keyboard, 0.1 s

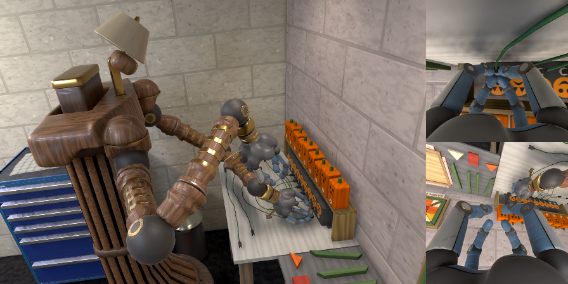R 148 574 863, 42 90 14, 38 -31 87, 35, tips 0 -28 179, 27 0 178, 0 27 178, -27 0 178. L 341 943 1078, 82 58 -5, -37 58 73, 7, tips 0 17 176, 19 -2 177, 1 -9 172, -11 2 172. Base. Camera 986, -5 44 89, 99 10 0

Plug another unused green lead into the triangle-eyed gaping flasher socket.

L> d4 r2 q2 j1 x7
